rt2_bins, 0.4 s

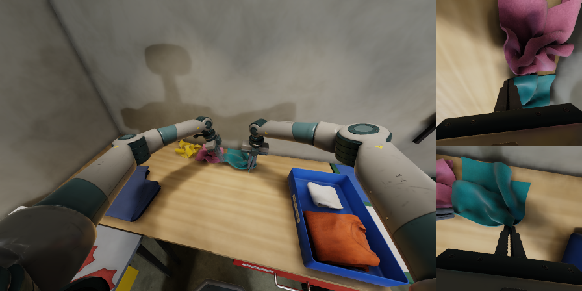R 712 -76 52, 0 1 -100, -4 -100 -1, 7. L 741 91 47, 0 -37 -93, 100 0 0, 3. Base. Camera 141 14 680, 75 12 -65, 16 -99 0

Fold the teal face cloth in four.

0 127 118 132 134 126 172 241 123 127 131 133 127 128 255 128 128 128
